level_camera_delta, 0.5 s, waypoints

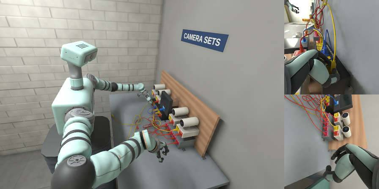R 141 586 419, 40 87 -28, 57 0 82, 11, tips 14 22 91, 15 56 92, 5 36 62. L 143 741 1167, 64 75 17, -26 0 97, 3, tips 17 -28 90, 15 -49 91, 5 -38 53. Base. Camera 779, 2 48 87, 100 -5 0

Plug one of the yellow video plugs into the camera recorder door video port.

R500500500500500500499t501501500i500500500m500501499 L506501503500500500497t500483491i504516489m500500500 B500500500
